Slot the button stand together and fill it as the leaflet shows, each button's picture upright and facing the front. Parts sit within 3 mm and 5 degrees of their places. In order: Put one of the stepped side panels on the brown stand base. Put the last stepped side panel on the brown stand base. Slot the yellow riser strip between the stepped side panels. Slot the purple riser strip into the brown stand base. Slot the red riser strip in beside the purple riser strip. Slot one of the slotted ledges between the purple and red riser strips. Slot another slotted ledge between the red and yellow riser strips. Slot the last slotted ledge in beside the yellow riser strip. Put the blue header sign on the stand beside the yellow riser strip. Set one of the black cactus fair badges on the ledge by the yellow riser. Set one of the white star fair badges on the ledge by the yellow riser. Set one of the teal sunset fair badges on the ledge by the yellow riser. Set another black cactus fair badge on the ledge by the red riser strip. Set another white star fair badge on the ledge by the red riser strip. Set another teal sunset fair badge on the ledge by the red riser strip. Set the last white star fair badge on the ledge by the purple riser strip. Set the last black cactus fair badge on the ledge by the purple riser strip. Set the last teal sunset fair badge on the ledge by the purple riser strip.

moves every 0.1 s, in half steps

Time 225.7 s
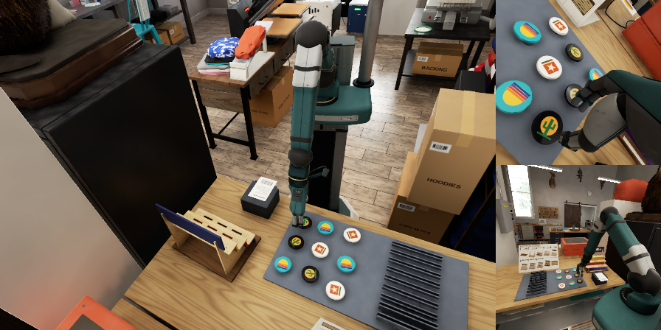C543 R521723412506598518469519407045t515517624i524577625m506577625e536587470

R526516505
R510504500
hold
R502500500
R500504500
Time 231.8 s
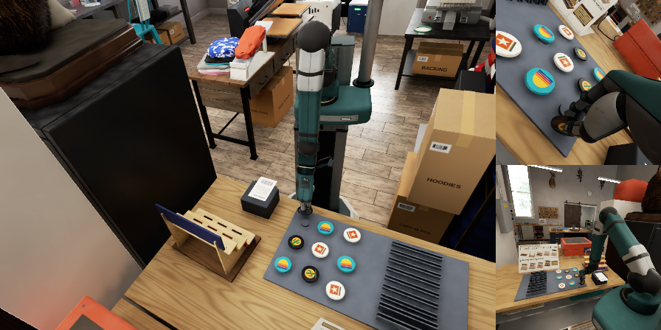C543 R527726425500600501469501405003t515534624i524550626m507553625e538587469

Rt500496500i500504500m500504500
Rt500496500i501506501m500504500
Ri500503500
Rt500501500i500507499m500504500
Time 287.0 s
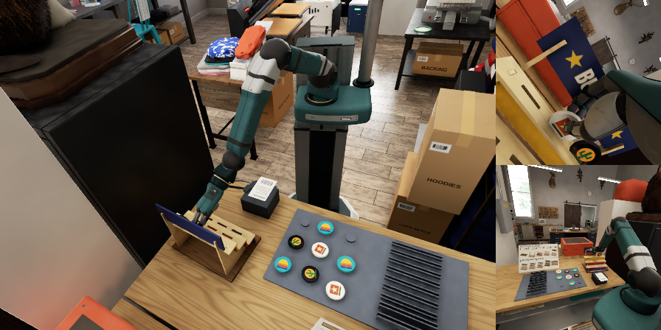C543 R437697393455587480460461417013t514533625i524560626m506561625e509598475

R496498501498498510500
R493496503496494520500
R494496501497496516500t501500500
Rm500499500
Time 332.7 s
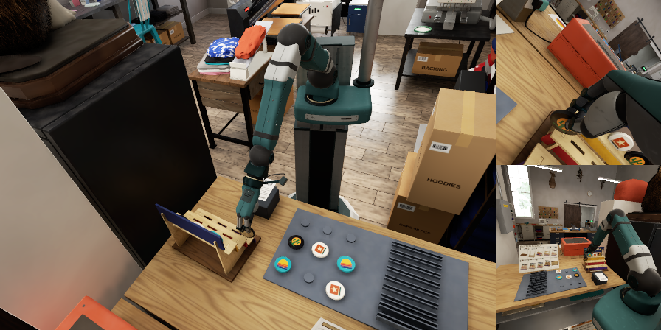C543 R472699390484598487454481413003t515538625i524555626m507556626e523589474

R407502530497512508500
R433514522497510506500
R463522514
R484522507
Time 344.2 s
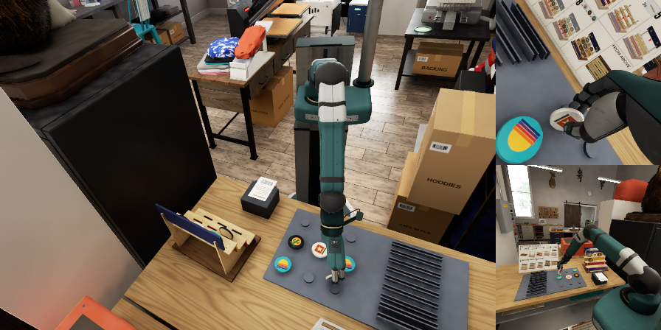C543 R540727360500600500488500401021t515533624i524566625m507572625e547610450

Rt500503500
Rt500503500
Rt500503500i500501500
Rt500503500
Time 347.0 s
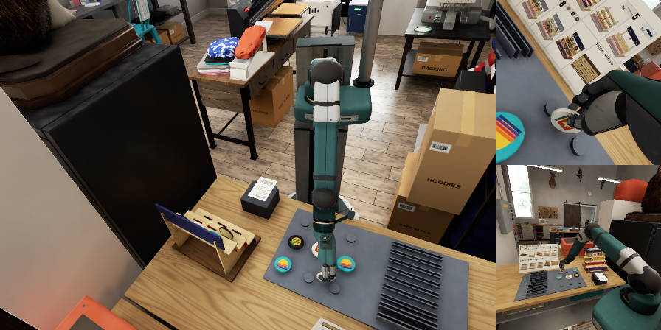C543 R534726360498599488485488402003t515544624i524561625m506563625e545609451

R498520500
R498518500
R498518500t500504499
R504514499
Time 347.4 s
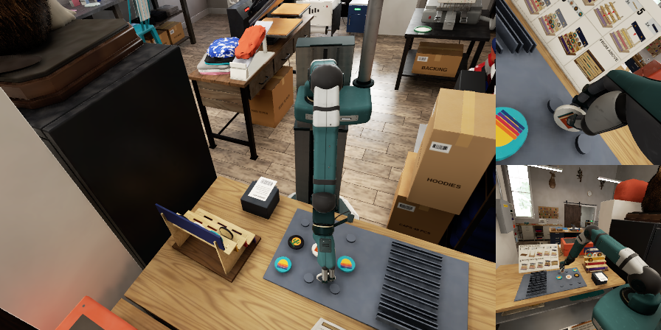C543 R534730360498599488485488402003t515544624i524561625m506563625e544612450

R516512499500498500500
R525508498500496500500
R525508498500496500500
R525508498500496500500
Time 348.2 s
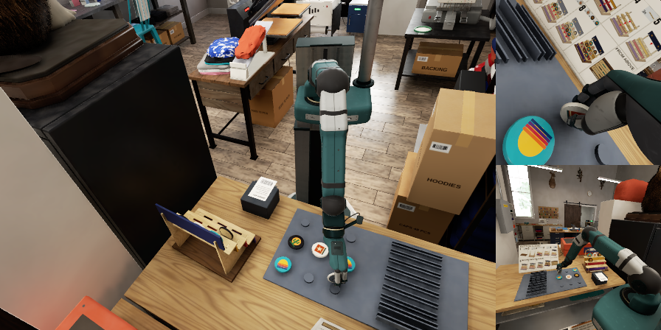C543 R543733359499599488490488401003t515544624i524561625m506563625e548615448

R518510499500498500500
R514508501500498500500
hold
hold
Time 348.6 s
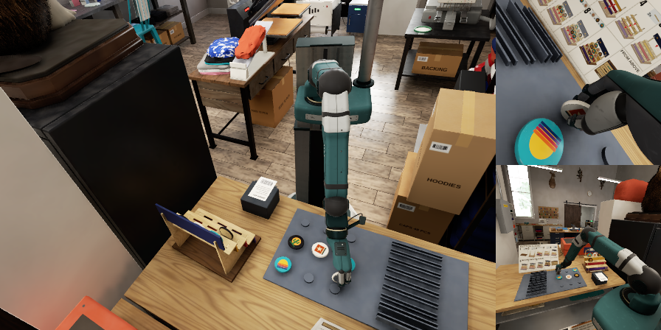C543 R545734359499599488491488401003t515544624i524561625m506563625e550616448

Rt502504499
hold
hold
Rt501502499i500499500m500499500
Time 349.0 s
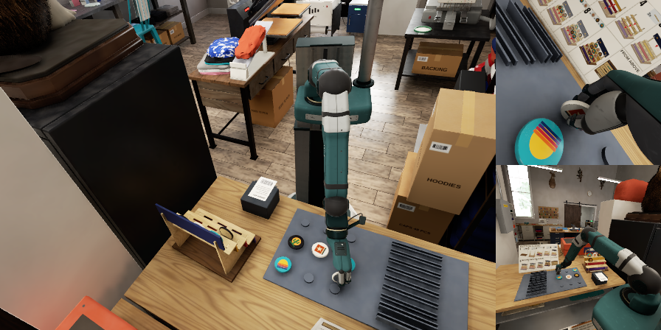C543 R545734359499599488491488401003t515544624i524561625m506563625e550616448

Rt500501500i500499500m500500501
Rt500498500i500502500m500502500
hold
hold
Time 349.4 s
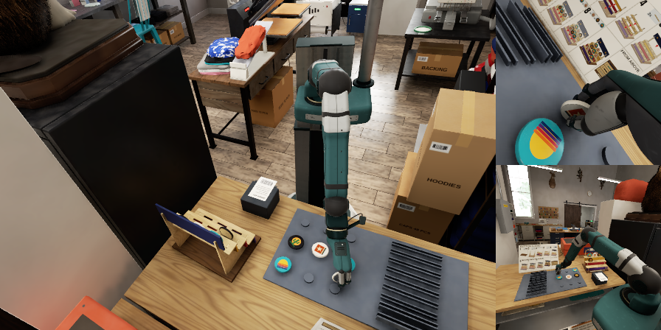C543 R545734359499599488491488401007t515542624i524563625m506564625e550616448

hold
R500490498t500493500i500498500m500497500
R498476500i500496500m500495500
R498468502t500493500
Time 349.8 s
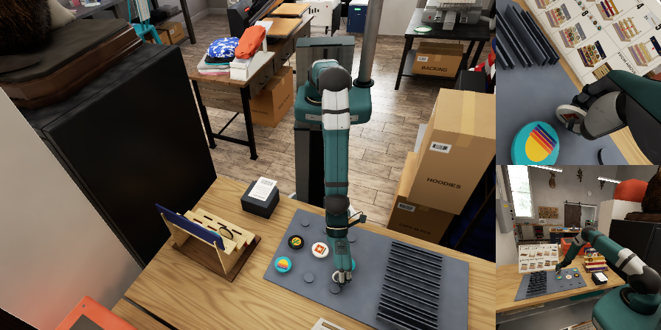C543 R545731359499599488491488401010t515536624i524561625m506561625e550614449

R498464502
R498472500
hold
Ri500501500
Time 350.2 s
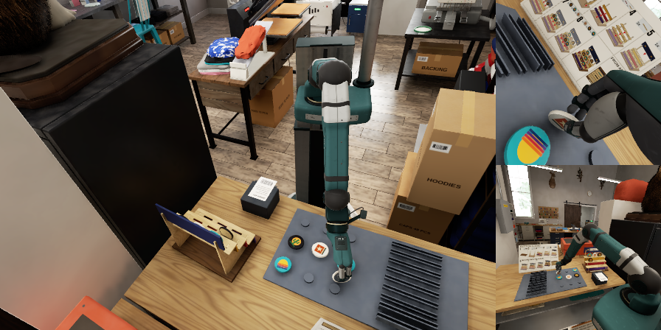C543 R545726359499599488491488401011t515534624i524559625m506560625e550610450

R500500500
hold
Rt500504501i500497501m500496501
hold
Rt500505500i500495500m500496500
Rt500506500i500493500m500494500
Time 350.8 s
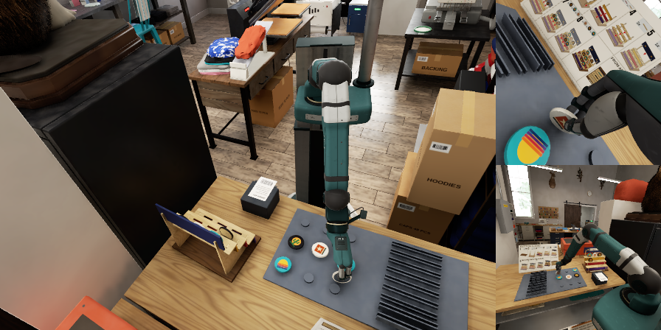C543 R545726359499599488491488401005t515537625i524557626m506556626e550610450

Rt500502500i500495500m500499500
Rt501506498i499498499m500498499
Rt501511496i498498498m500497497
Rt502514495i498497498m500495497
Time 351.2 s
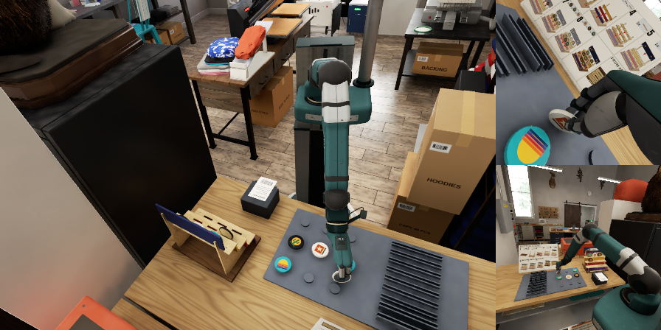C543 R545726359499599488491488401003t515538625i524556626m507556626e550610450

Rt501512496i499495498
Ri499493497m499493497
hold
Ri499494498
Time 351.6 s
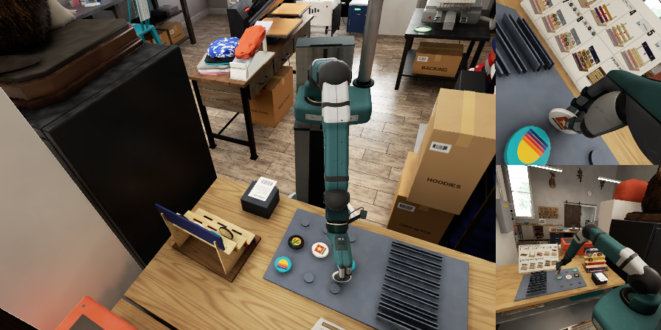C543 R545726359499599488491488401002t515539625i524556625m506555625e550610450

hold
R486486510500502502500t501510497m500494498
R465464526500504502500i499495498m500495498
R445452543499506504500t501509497
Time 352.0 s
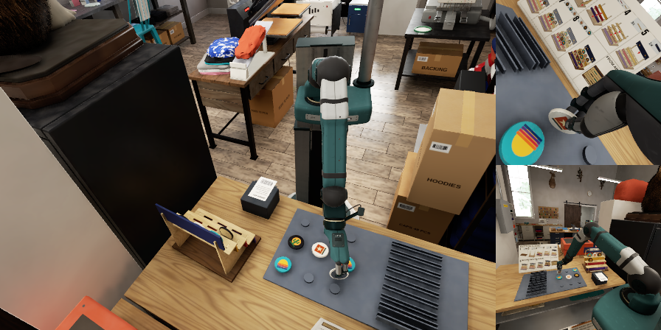C543 R541723362498599488490488401002t515538625i524556626m507555626e548606453

R431458554499506506500
R424466557499508508500i499496499
R422470559499510506500
R422470559499510506500t501508498
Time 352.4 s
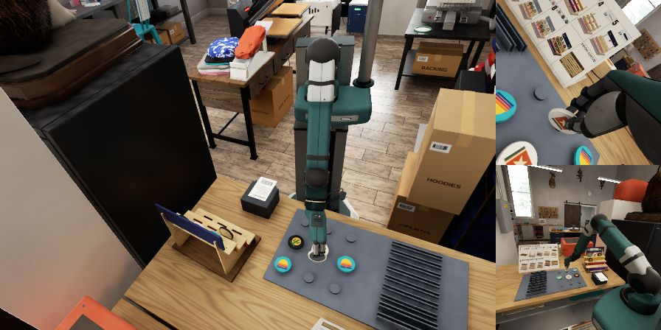C543 R526715374492599487484486402002t515538625i524556626m507555626e542595461

R422468559501510506500
R422468561501510508500
R420468560501510508500
R420470559501512506500
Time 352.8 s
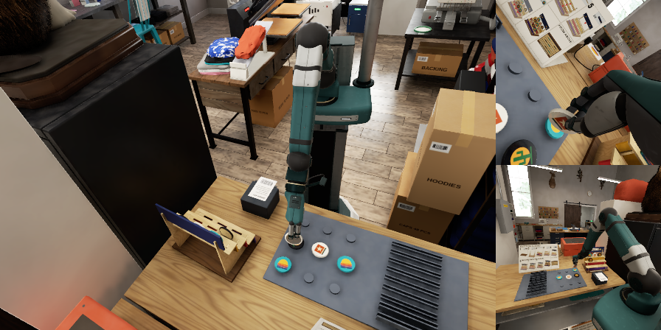C543 R509707387486598487478484404002t515538625i524556626m507555626e536587469

R418470556501512506500
R415474552501512508500
R408480546501514508500
R404486537503514507500
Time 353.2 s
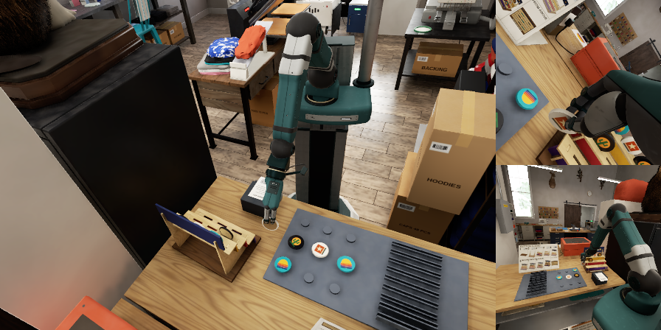C543 R491702398480597488469482407002t515538625i524556626m507555626e530583477

R399492528503512507500
R396496526502512509500
R396498524501512508500
R398498522501512508500
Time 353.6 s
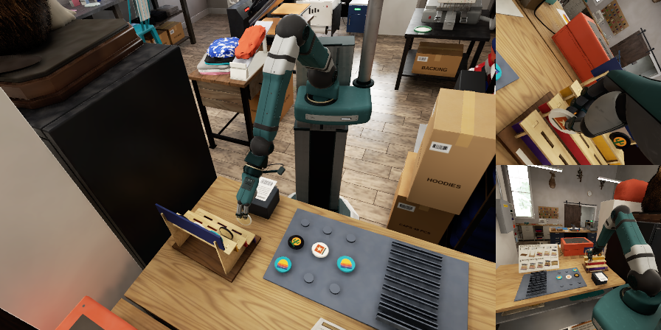C543 R469700404474596492461482410002t515538625i524556626m507555626e522585480

R398498522502510509500
R399496520502510509500
R399496520502510509500
R398498522503510507500
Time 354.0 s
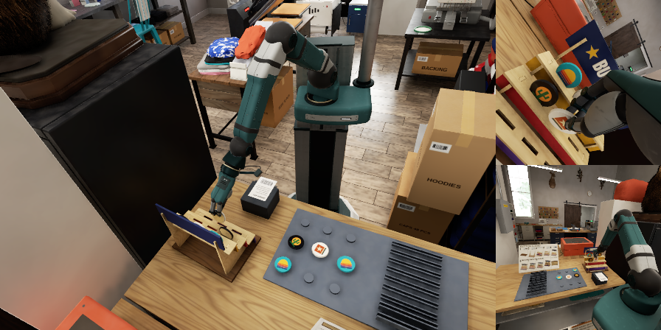C543 R447700408468595496456481412002t515538625i524556626m507555626e513589481

R398498522503508507500
R417504519503506507500
R447518513501504506500
R472522507
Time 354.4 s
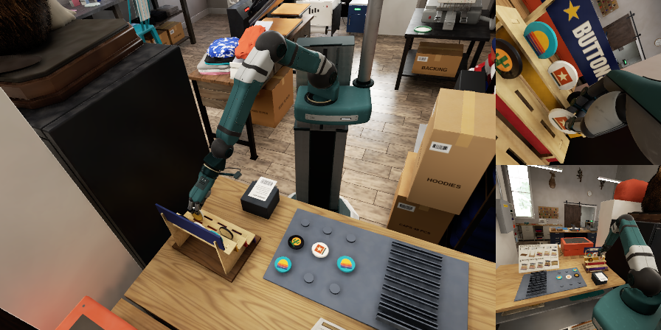C543 R429702412464593499452481414002t515538625i524556626m507555626e506595481

R489520502
R498512502
hold
hold
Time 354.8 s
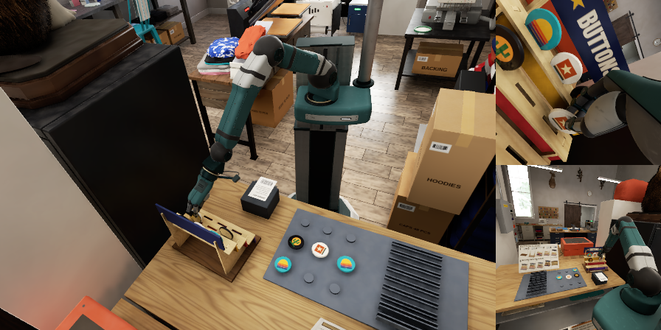C543 R428704412463593500452481414002t515538625i524556626m507555626e504597481

hold
R504498503
R507494505502500498500
R505494505
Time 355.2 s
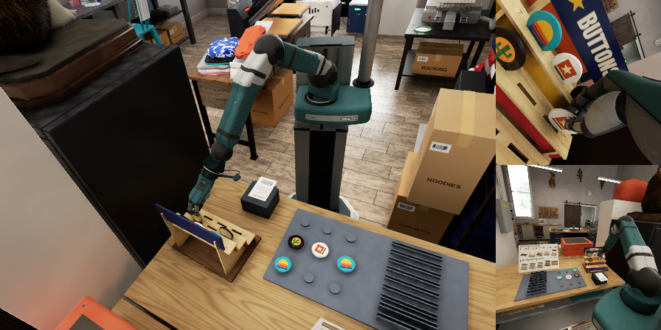C543 R429703413464593500452482414002t515538625i524556626m507555626e505597481

hold
hold
hold
R498500498
R496502497
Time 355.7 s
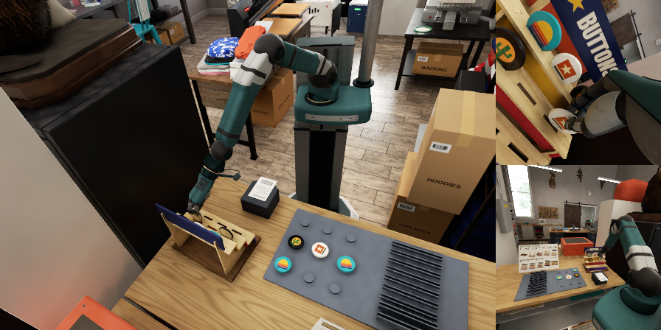C543 R429703413464593500452482414002t515538625i524556626m507555626e505596481

hold
R500504500
R502504502t502508498
R504504503
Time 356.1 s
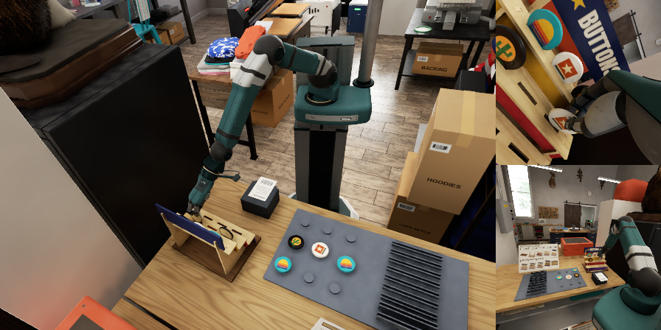C543 R428704413464593500452482414002t515538625i524556626m507555626e505597481

R502504502
R500504500
hold
R498502498
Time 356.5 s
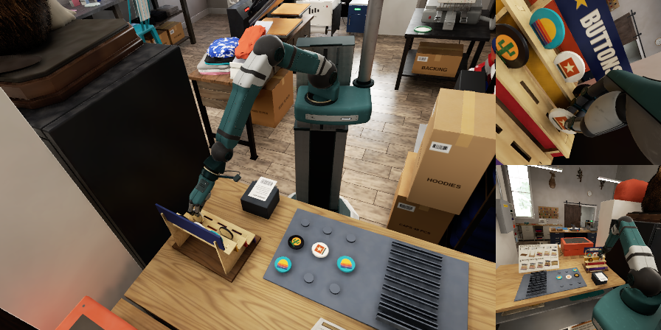C543 R429705413464593500452482414003t516538625i524556626m507555626e504597481

hold
hold
hold
R502500502498500502500t501507497i499497499m499496498
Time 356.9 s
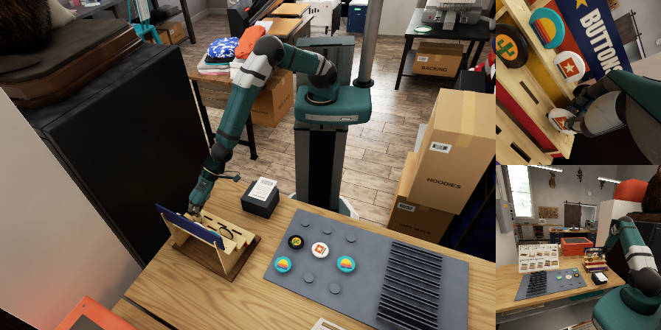C543 R428705413464593500452482414003t516538625i524556626m507555626e504597481

R504502503t501507498
R502502502498500502500t501506498m499497499
R500500500i499498499
R498500498
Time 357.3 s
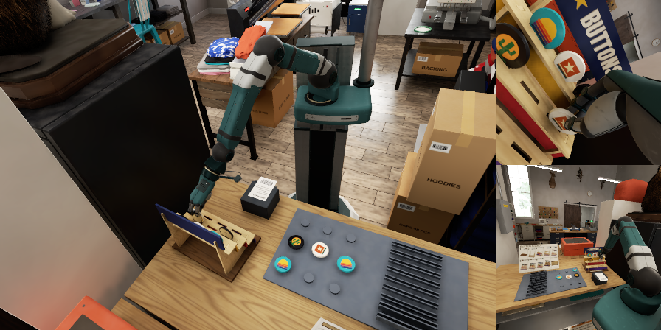C543 R429705413463593499452480415003t516538625i524556626m506555626e504597481

R497500493
R497502493t501505498i500497499
R497502493
R497504495498500502500
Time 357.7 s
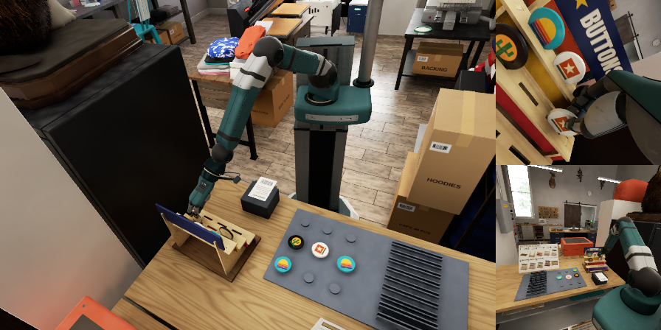C543 R428706412463593499452480415003t515538625i524556626m506555626e504598480

R497506495495500503500
hold
Rm500497498
hold
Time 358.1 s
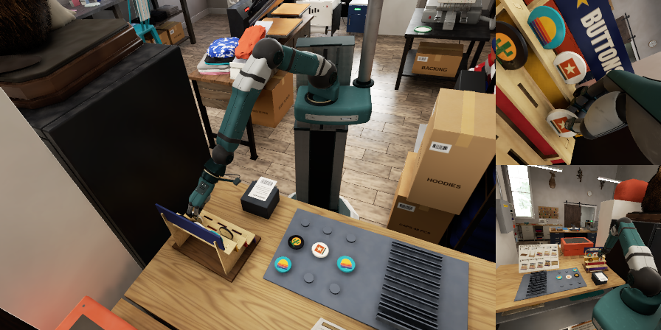C543 R428706411462592497452478415003t515538624i524556626m506556626e504599480

hold
Rt500502500i500499500m500498500
Rt500499500i500499500m500500501
Rt500498500i500502500m500502500
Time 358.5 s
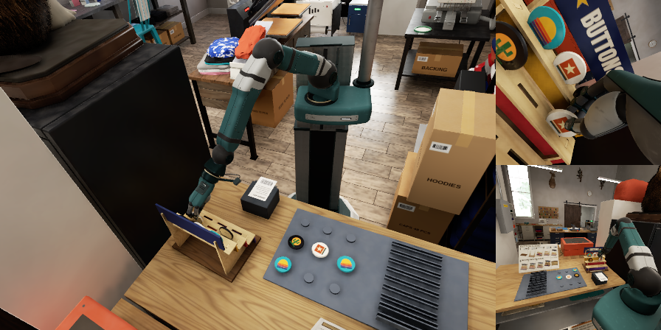C543 R428706411462592497452478415004t515537625i525556626m506556627e504599480

Rt500496500i500504500m500504500
Ri500505500
Rm500504500
Rm500502499
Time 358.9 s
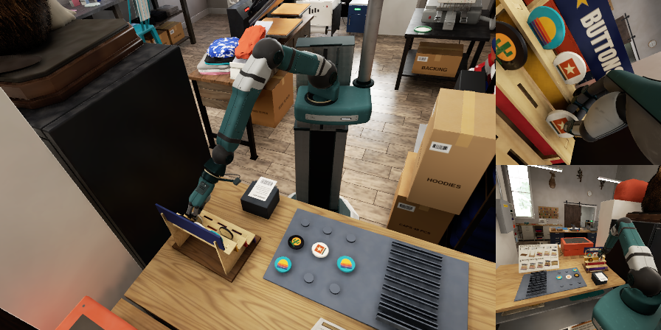C543 R428706411462592497452478415012t515533625i525561626m506560626e504599480

Ri499500500m500501499
hold
hold
R502494502
R502486502
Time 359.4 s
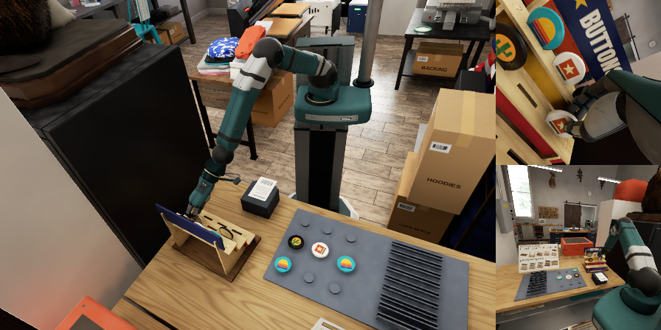C543 R428705412461592497452478415013t515533625i524561626m506561626e504599480

R502480502
R501476504
R506470511500502500500
R511472518m500499500
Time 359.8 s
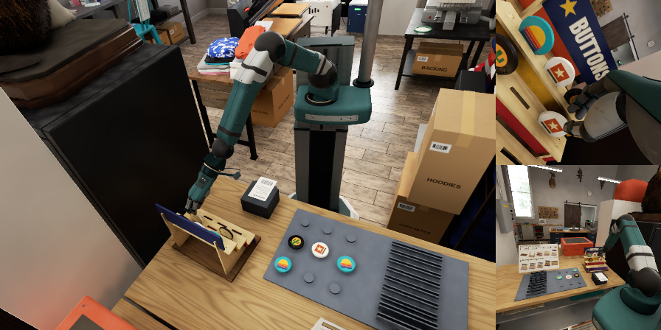C543 R429700413461592497452477415013t515533625i524561626m506561626e506595482

R510482514
hold
hold
R498500500
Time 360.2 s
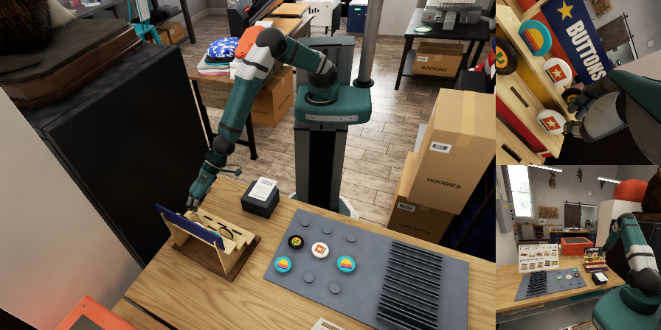C543 R430698414462592497452477415012t515533625i524561626m506560625e507592483

R507498497500500498500t500495500i500505500m500505500
R541498485501496494500t500483500i500516500m500517500
R579500470502492490500
R596500463502490488500
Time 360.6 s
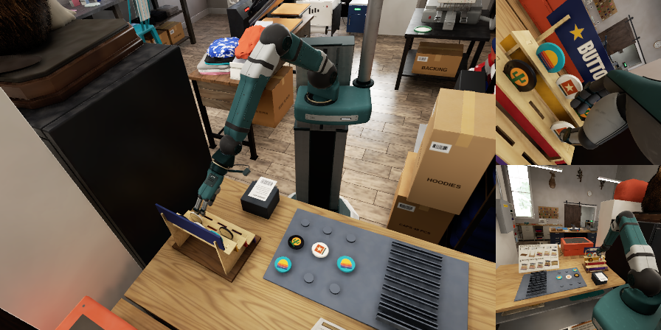C543 R441698410466594497454480413041t515519625i524575626m506575626e511590482

R599498461503490486500
R599500461504490487500
R601502462504488487500
R601508462504488489500
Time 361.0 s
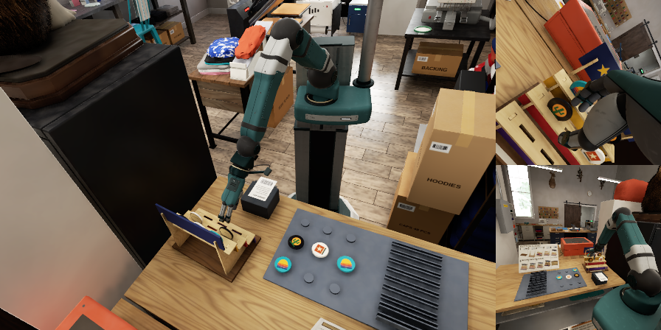C543 R463699402476597497460487409045t515516625i524577626m506577626e519586480

R599514459504488489500
R599522461506488487500
R599526461506488487500
R597528461506488489500
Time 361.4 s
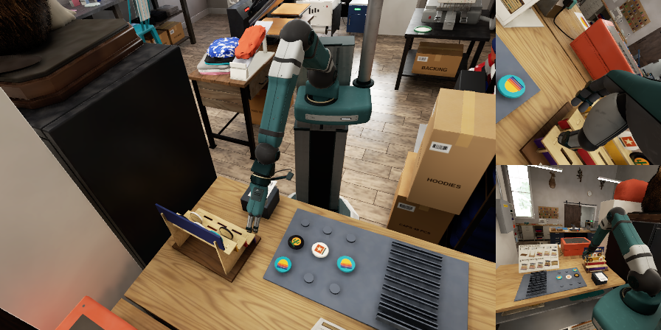C543 R484704394484599500468494406046t515516625i524577626m506577626e526587475

R597528461506488489500
R599528461506488489500
R599528461506488491500
R597528461508488491500
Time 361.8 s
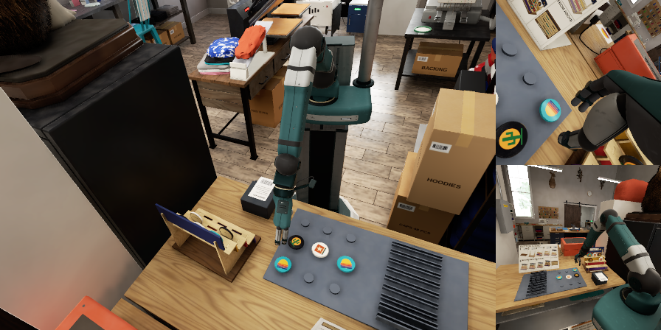C543 R505710386491600504476501403046t515516625i524577626m506577626e533590468

R598528463508488491500
R599528461508488491500
R601528462508490491500
R599528461510490492500
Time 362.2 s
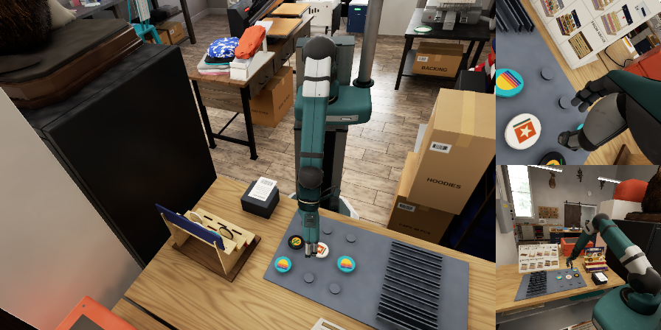C543 R526716378497599510485509402046t515516625i524577626m506577626e541595461

R598528463509490494500
R598528463509490494500
R596528465509490496500
R579522470507492495500
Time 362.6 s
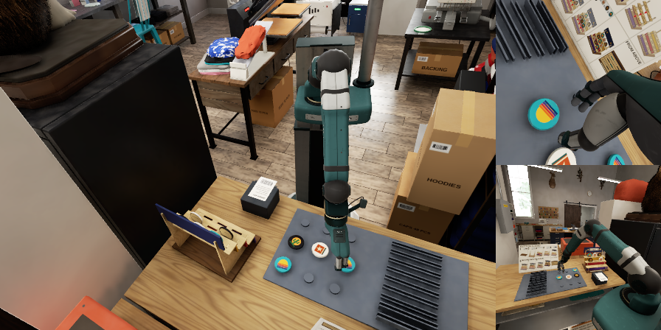C543 R547723370500598518493518402046t515516625i524577626m506577626e549604454

R557516478505496497500
R530508489
hold
hold
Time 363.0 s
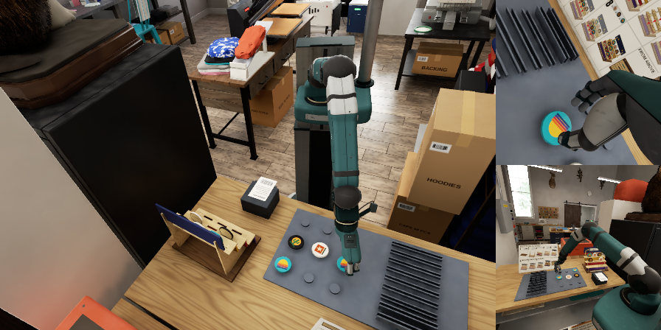C543 R552724368501598519495519402046t515516625i524577626m506577626e553607452

hold
hold
hold
R500526500500498500500
R500550500
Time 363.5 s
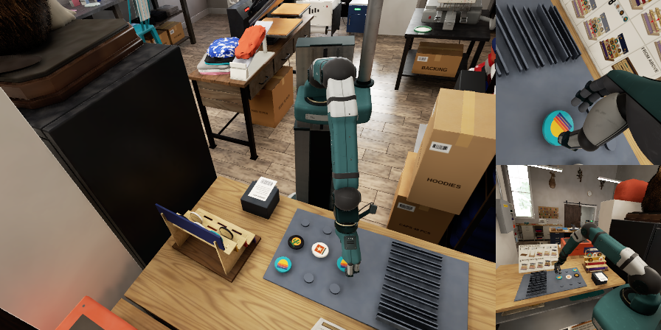C543 R552728368501598519495519402046t515516625i524577626m506577626e553609451

R502548500
R501530504
R500514522
R500504535
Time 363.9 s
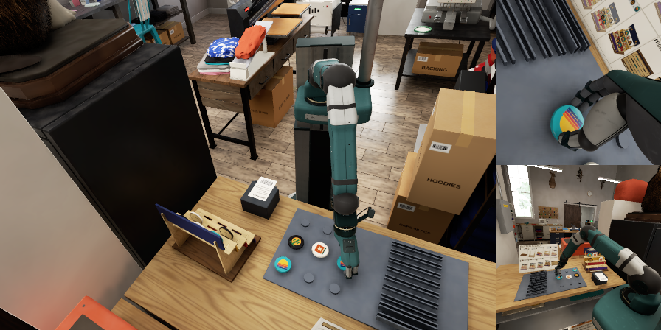C543 R552734371501598519495519402046t515516625i524577626m506577626e553612449

R500500522496500501500
R499500506492500501500
R498504500490500500500
R496504501488500500500
